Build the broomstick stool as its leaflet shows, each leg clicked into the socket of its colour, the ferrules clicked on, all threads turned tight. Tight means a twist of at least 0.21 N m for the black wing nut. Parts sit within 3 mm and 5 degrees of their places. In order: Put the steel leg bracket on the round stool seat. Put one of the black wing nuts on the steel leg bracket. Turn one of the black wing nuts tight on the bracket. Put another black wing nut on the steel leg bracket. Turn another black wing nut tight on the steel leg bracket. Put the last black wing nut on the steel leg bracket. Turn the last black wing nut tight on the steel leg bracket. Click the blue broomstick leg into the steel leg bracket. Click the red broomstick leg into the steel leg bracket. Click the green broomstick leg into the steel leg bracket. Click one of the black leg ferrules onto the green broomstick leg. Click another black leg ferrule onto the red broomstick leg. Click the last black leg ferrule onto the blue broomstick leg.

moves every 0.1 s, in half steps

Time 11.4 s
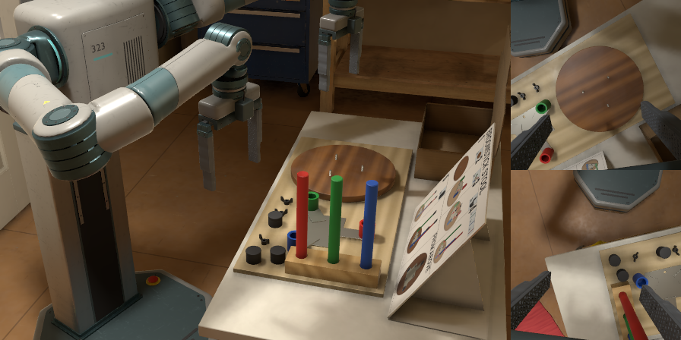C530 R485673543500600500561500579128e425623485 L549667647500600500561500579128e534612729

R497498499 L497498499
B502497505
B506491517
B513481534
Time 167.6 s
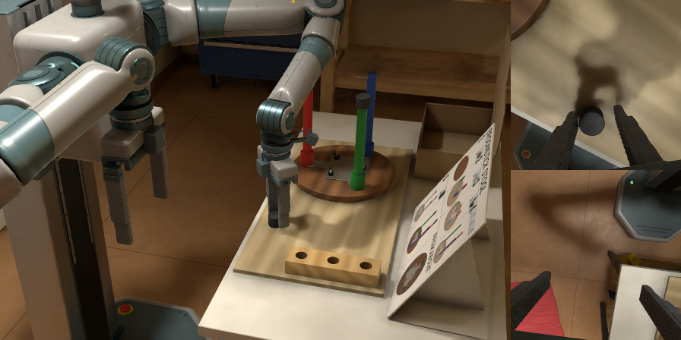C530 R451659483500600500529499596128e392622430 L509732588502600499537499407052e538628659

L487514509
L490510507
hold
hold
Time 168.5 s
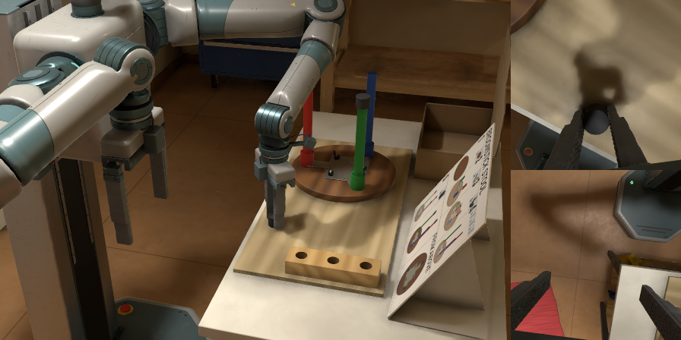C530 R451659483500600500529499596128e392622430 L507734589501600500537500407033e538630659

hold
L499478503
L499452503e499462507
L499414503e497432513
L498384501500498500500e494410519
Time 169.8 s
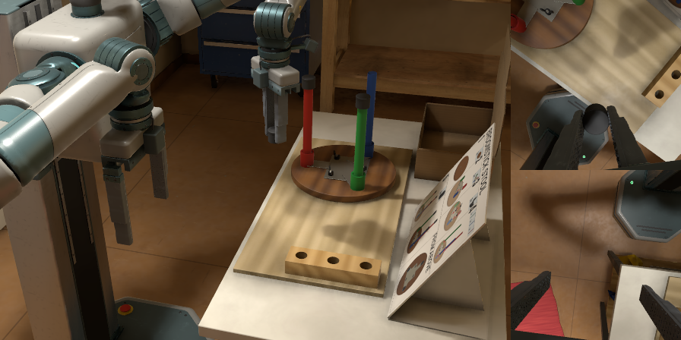C530 R451659483500600500529499596128e392622430 L508674590501600500550499413033e528588671

L571416585501482502500e465484609
L588454606500482500500e467512622
L601486617500482500500e468534621
L604496620502484499500e468540612
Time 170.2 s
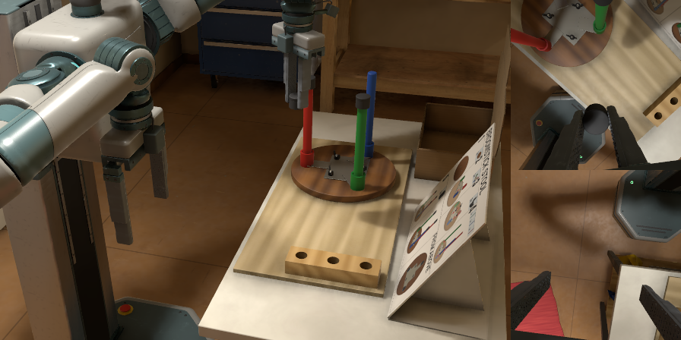C530 R451659483500600500529499596128e392622430 L522663607499600499559500419033e521588692

L605500622501484497500e466540602
L604500623501484497500e465538591
L604500623501482497500e466538580
L605500622502482499500e469534567
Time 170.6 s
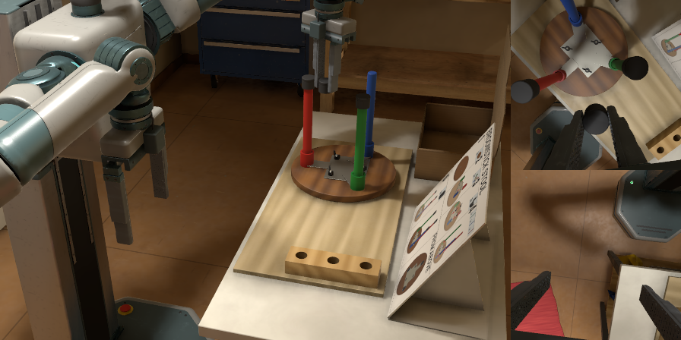C530 R451659483500600500529499596128e392622430 L540663628500600499567499426033e515595709

L606502624502484499500e473532554
L607502621502488499500e478528542
L600502616503492496500e483524533
L591500607503494496500e490520521
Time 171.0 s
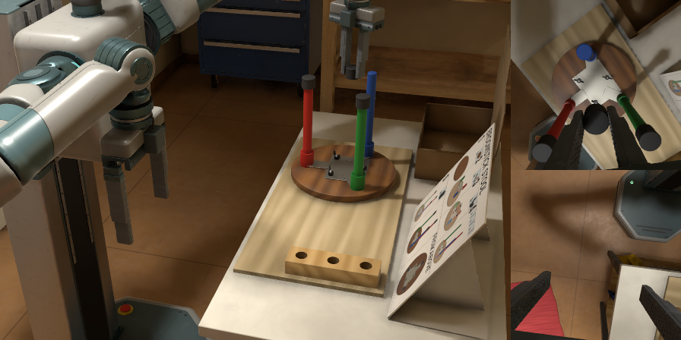C530 R451659483500600500529500596128e392622430 L559663649499600499573500431033e510600719

L574500586e495514512
L554498563
L530498534
L513498513
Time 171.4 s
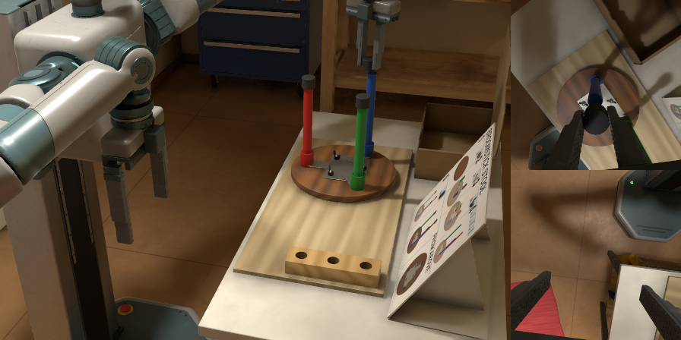C530 R451659483500600500529500596128e392623430 L569663661500600499574500433033e509602721

hold
hold
hold
hold
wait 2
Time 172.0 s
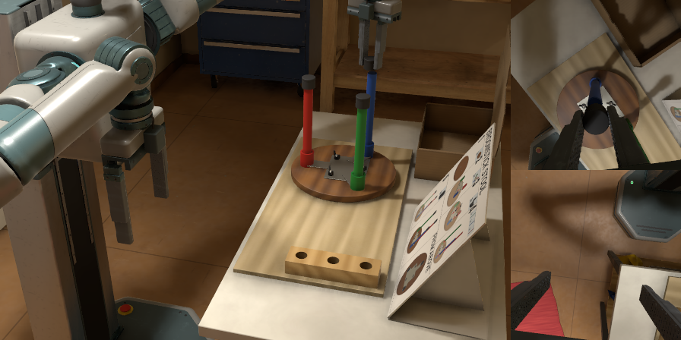C530 R451659483500600500529500596128e392623430 L570663661500600500574500432033e509602721

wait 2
L503508505
L508518512
L508524512
L504526509
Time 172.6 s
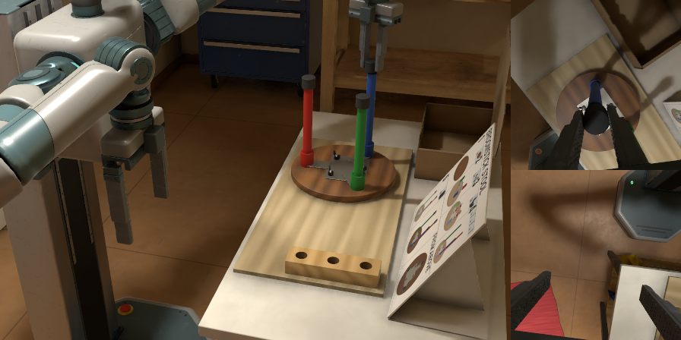C530 R451659483500600500529500596128e392623430 L571666662500600500574500432033e509604721

L500530504
L499534503
L496538502
L496534502
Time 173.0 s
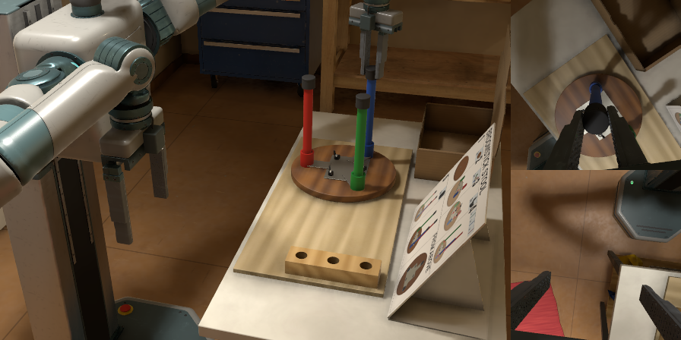C530 R451659483500600500529500596128e392623430 L572671663501600500574500432033e509606721

L496524500
L496530500
L496538500
L496544500
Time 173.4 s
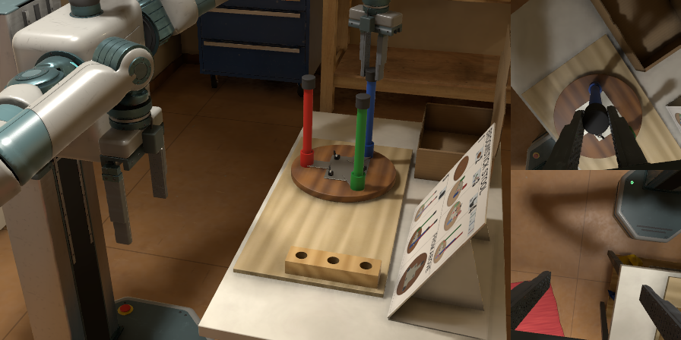C530 R450659483501600500529499596128e392622430 L572671663501600500574499432033e509607722

L496546500
hold
hold
L496532500e502504499
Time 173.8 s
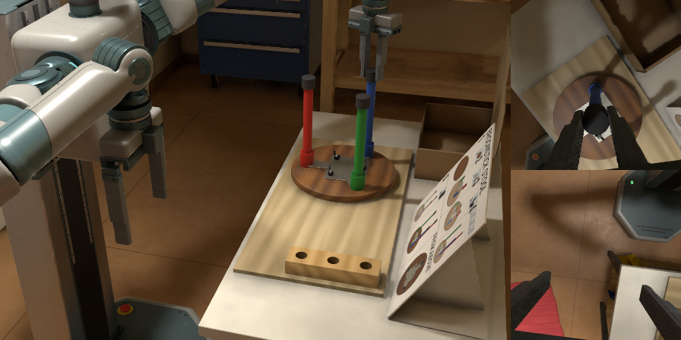C530 R450659483501600500529499596128e393623430 L572672663502600500574499433034e510607722

L496522500
L496510500
L496500500
L496494500
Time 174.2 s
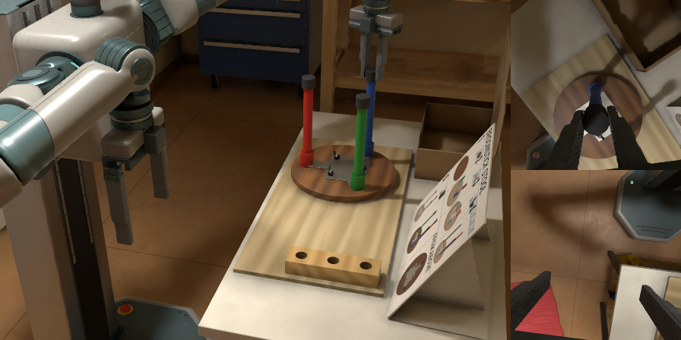C530 R451659483500600500529500596128e393623430 L572672663501600500574499433033e509606721

L496490500
hold
L495490498
hold
hold
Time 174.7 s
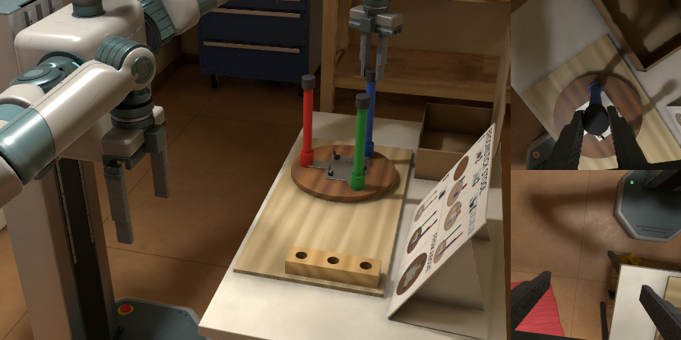C530 R451659483500600500529500596128e392622430 L572672663501600500574499433033e509606722

L496496500500500500500
hold
hold
L497496499
L497496499500500500519
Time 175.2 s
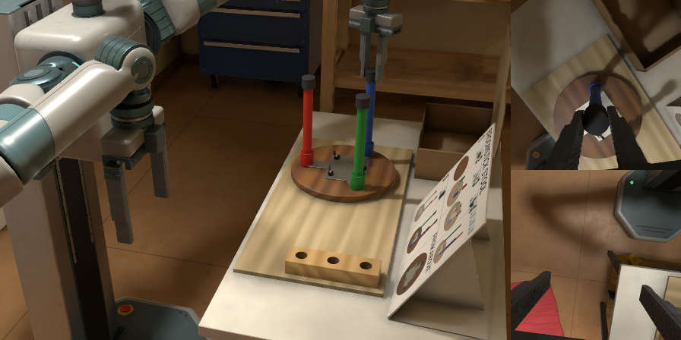C530 R451659483500600500529500596128e392622430 L572672663501600500574499433033e509606722

L496494500
L496492500501500502500
hold
hold
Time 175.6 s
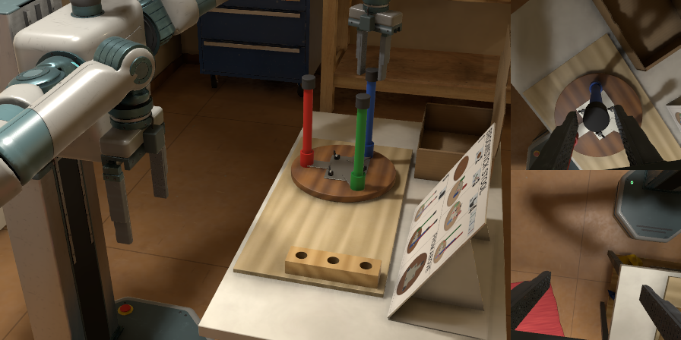C530 R451659483500600500529500596128e392622430 L571671663500600500574500433052e509606722

L498486501
L496466502
L493434504
L485408505500500500540
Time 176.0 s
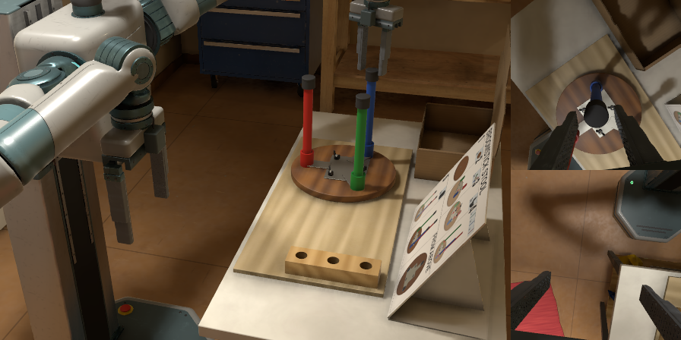C530 R451659483500600500529500596128e392622430 L571666663500600500574500433052e509604721

L455402513500500500540e474466515
L418414523500500500540e454476538
L391438532500500500539e441492556
L383458534e440506559
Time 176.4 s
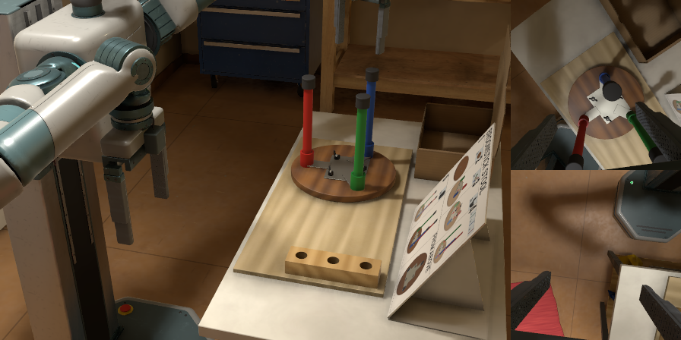C530 R451659483500600500529499596128e392623430 L560651666501600500574499433127e502600727

L401474529
L424482522
L453490512
hold
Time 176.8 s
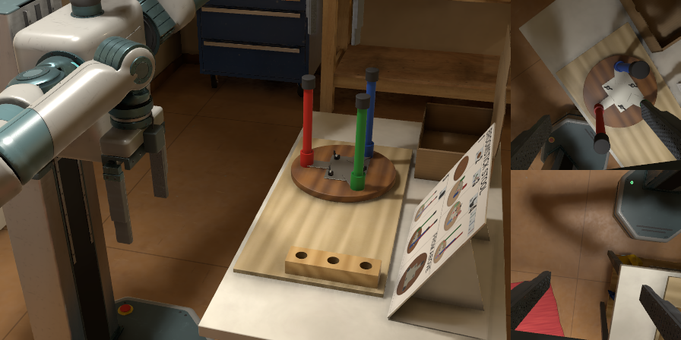C530 R451659483500600500529500596128e392623430 L546647670501600500574499433128e494602735

hold
hold
hold
hold
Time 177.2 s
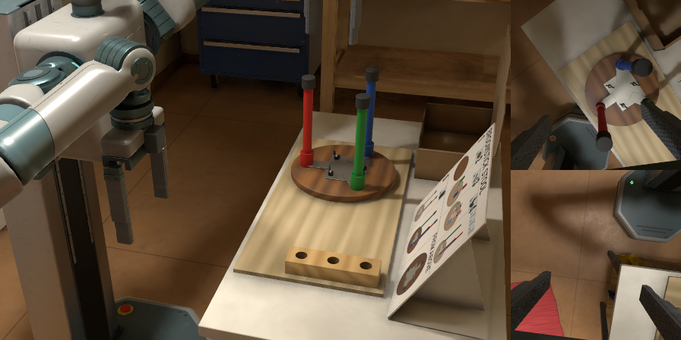C530 R451659483500600500529500596128e392623430 L545647670500600500574500433128e494602735

hold
hold
hold
hold
